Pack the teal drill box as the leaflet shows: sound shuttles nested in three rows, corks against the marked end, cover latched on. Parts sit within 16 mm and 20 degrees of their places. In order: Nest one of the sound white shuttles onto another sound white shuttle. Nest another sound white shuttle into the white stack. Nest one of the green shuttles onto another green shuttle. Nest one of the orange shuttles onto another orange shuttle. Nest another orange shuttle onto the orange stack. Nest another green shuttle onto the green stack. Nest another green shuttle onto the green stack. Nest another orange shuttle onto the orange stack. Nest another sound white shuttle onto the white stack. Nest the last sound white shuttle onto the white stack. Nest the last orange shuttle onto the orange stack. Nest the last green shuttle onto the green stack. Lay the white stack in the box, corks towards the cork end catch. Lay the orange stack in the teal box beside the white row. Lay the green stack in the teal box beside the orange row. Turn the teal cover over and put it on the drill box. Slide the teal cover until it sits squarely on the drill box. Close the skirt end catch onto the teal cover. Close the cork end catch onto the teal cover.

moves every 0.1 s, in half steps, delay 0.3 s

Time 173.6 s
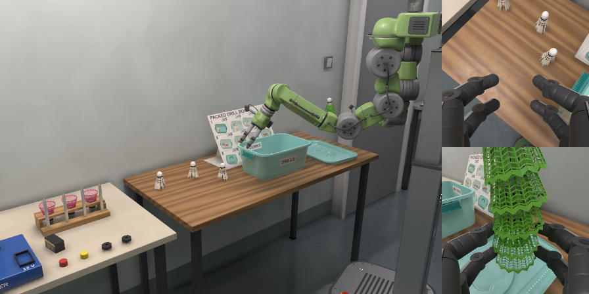C518 R651654813403524509509500600045t518470646i518531646m482532646r482468646e706622732 L523633668449585514526500596042t519529646i518471647m482471646r482529647e624611646

R426476432502464485500
R423484432502466482500
R423490432503468479500
R423492429504468478500
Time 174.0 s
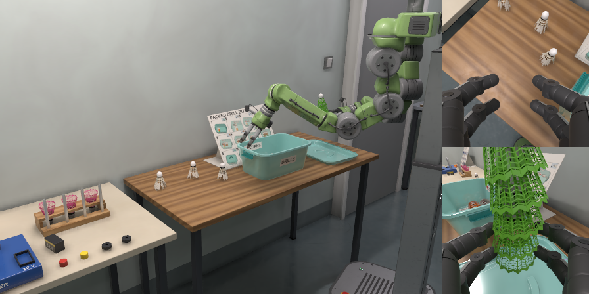C518 R637646800407534484483500599045t518470646i518531646m482532646r482468646e704620733 L523633668449585514526500596042t519529646i518471647m482471646r482529647e624611646

R423494429507470478500
R423496429508472476500
R423496429510474475500
R423494429511474474500
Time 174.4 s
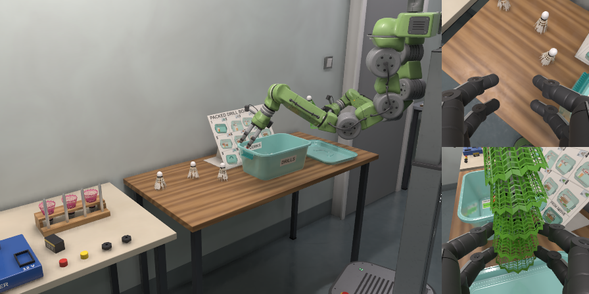C518 R621644785419548465462503592045t518470646i518531646m482532646r482468646e700618735 L523633668449585514526500596042t519529646i518471647m482471646r482529647e624611646

R422496428513476472500
R423494429513478472500
R423494429514480471500
R425494431516480473500
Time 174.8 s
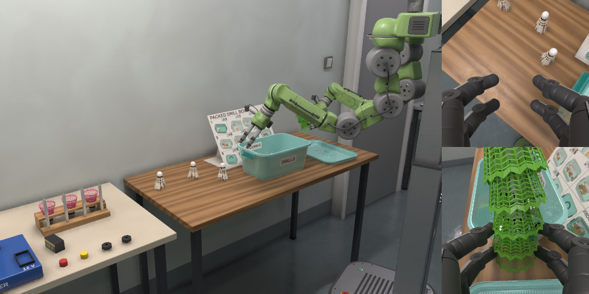C518 R605644770438564455445505584045t518470646i518531646m482532646r482468646e692615739 L523633668449585514526500596042t519529646i518471647m482471646r482529647e624611646

R431494435516482475500
R441496443514484480500e425474497 Le499498501
R453496453512488484500
R465496464508492488500
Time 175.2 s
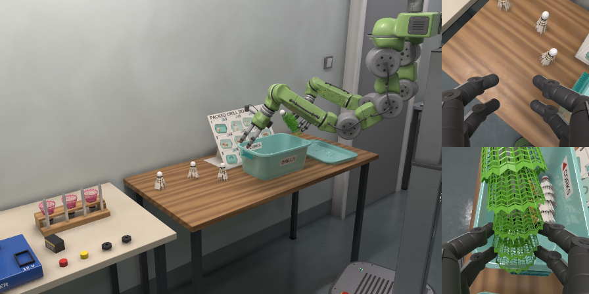C518 R589644755460580455435510575045t518470646i518531646m482532646r482468646e677608741 L523633668449585514526500596042t519529646i518471647m482471646r482529647e624611646

R483496481505496493500
hold
R503496500
hold
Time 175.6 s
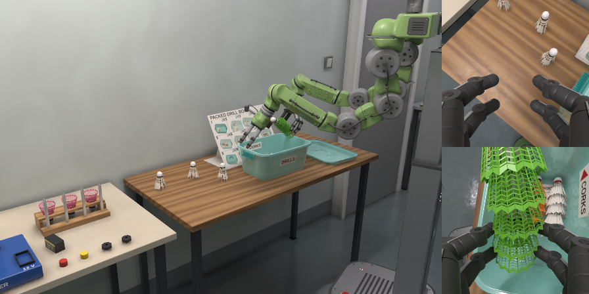C518 R579644745476588459429513569045t518470646i518531646m482532646r482468646e664603741 L522634668449585514526500596042t519529646i518471647m482471646r482529647e624611645

R503498500
hold
R503500503
L501498501
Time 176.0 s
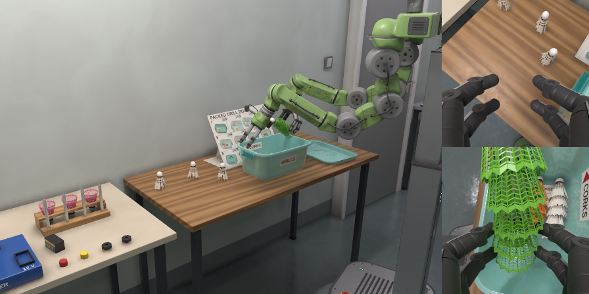C518 R578643744477588459429513569045t518470646i518531646m482532646r482468646e663602740 L523633668449585514526500596042t519529646i518471647m482471646r482529647e624611645

R504500502 L504498502
L504498502
hold
hold
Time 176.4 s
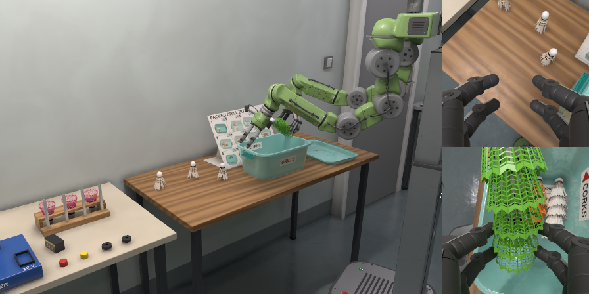C518 R578643745477588459429513569045t518470646i518531646m482532646r482468646e663602741 L522634668449585514526500596042t519529646i518471647m482471646r482529647e624611646

R508516500500498497500
R513538499500494494500
R516556499499492493500
R518564500499492490500
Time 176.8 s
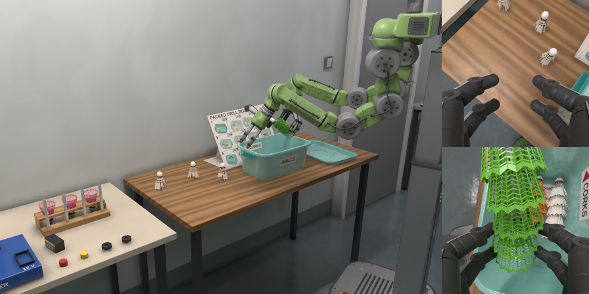C518 R578644745477588459429513569045t518470646i518531646m482532646r482468646e663602741 L523633668449585514526500596042t519529646i518471647m482471646r482529647e624611646

R523570501501492489500
R521574500502492490500
R520576498503494489500
R519576497505494488500
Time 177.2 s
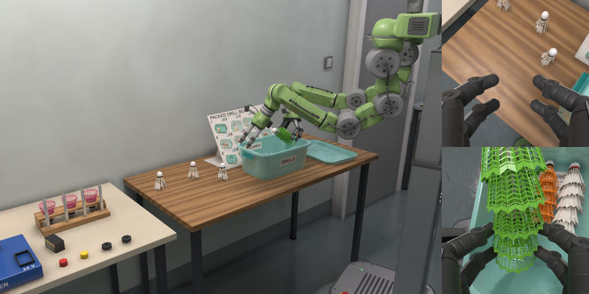C518 R581656745485589458426518565045t518470646i518531646m482532646r482468646e662604741 L523634668449585514526500596042t519529646i518471647m482471646r482529647e624611646

R514576498508496488500
R510574496511500488500
R504554496513500488500
R502532496515500487500
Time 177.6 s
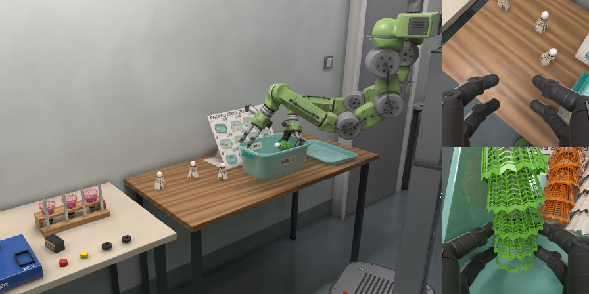C518 R585673745496591459425524562045t518470646i518531646m482532646r482468646e660606741 L523633668449585514526500596042t519529646i518471647m482471646r482529647e624611646

R499516496516500485500
R500508497516500485500
R500504497513500488500
R500504497512500489500
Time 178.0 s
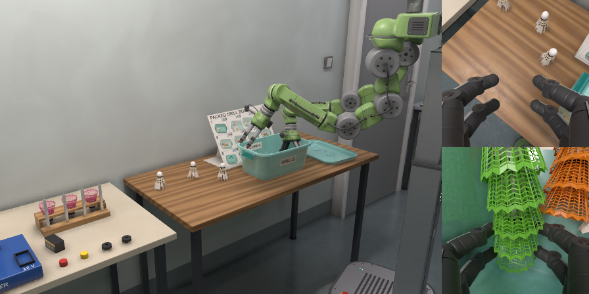C518 R586684744505594468427526564045t518470646i518531646m482532646r482468646e655606740 L522634668449585514526500596042t519529646i518471647m482471646r482529647e624611646

R500504497509500492500
R501504499507500493500t500502500i500496499m500495500r500506499
Rt500501500i500499500m500498500r500502500
Rt500499500i500501500m500501500r500499500
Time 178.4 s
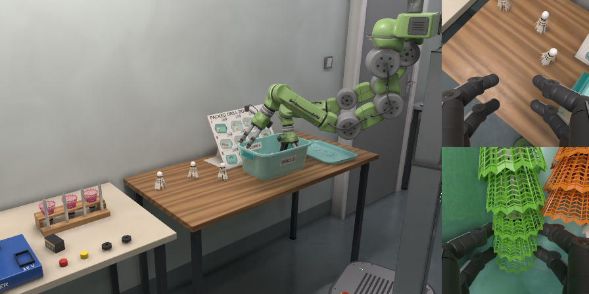C518 R585685743514596477430526566045t518470646i518530646m482532646r482467646e649602738 L523634668449585514526500596042t519529646i518471647m482471646r482529647e624611646

Rt500499500i500502500m500502500
Rt500498500i500502500m500503500r500499500
Rt500498500i500502500r500499500
Rt500498500i500503500m500501500
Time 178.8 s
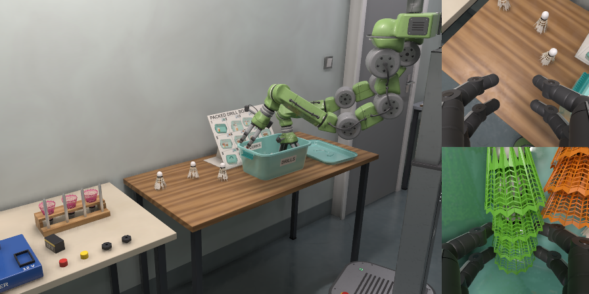C518 R585685743516596479430526567047t518468646i518531646m482532646r482466646e646601738 L522634668449585514526500596042t519529646i518471647m482471646r482529647e624611646

hold
R503496500t500499500
R501482504t500499500
R498466507m500501500
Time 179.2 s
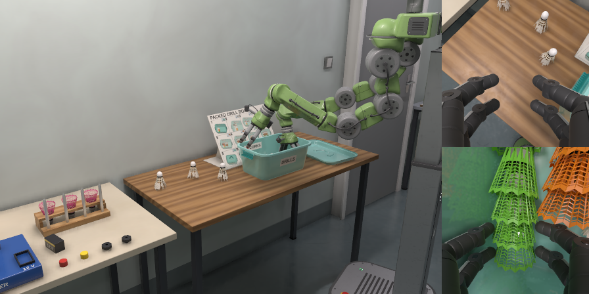C518 R585685744516596479430526567051t518466646i518534646m482534646r482465646e647601738 L522634668449585514526500596042t519529646i518471647m482471646r482529647e624611646

R495448510500502500500
R494434514499506499500t500497500i500503500m500503500r500497500
R493418517499514499500t500491500i500509500m500509500r500492500e497478511
R491410516499524499500t500486500i500514500m500514500r500487500
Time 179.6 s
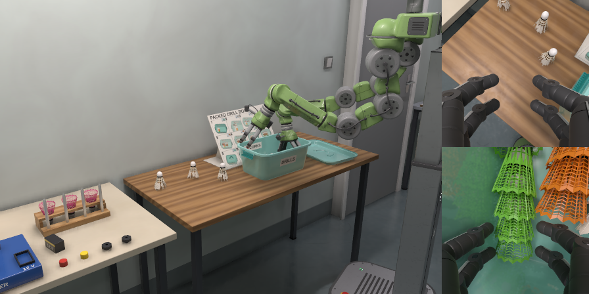C518 R585681744516596479430526567053t518465646i518535646m482535646r482465646e647600738 L522634668449585514526500596042t519529646i518471647m482471646r482529647e624611646

R492418515499534499500t500483500i500517500m500517500r500483500
R494436511499538499500t500483500i500518500m500518500r500482500
R497454505499538499500t500488500i500514500m500513500r500486500
R500466500500538497500t500493500i500508500m500508500
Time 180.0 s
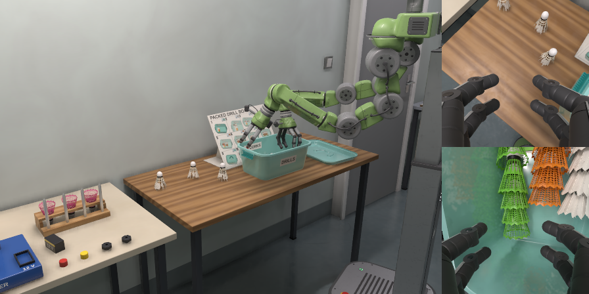C518 R582664748513596477440526575075t518454646i518545647m482545646r482456647e648596740 L522634668449585514526500596042t519529646i518471647m482471646r482529647e624610646

R502480496500538497500
R503486495499538499500
R505492493499538499500
R503492492500538500500
